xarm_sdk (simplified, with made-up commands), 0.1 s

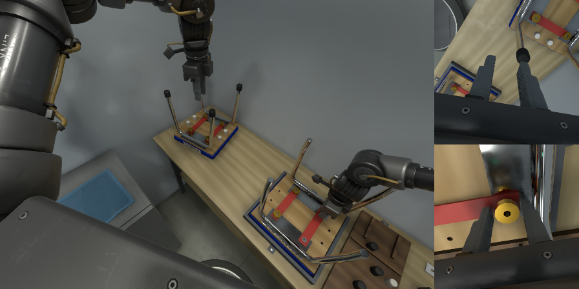R 483 -292 76, 2 -9 -100, 92 -39 5, 36. L 601 249 410, 0 -1 -100, 100 -2 0, 29. Base. Camera 123 25 754, 61 21 -76, 32 -95 0
right.set_servo_cartesian([482.9, -291.9, 76.5, 177.0, 4.3, 66.6])
right.set_gripper_position(281)
left.set_servo_cartesian([601.0, 249.2, 409.9, 179.9, 0.4, 89.1])
left.set_gripper_position(226)
base.move(0.0, 0.0, 0.0)

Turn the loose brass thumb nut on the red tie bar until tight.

right.set_servo_cartesian([483.0, -291.8, 76.5, 179.3, 4.9, 93.0])
left.set_servo_cartesian([601.0, 249.6, 409.9, 179.9, 0.4, 89.1])
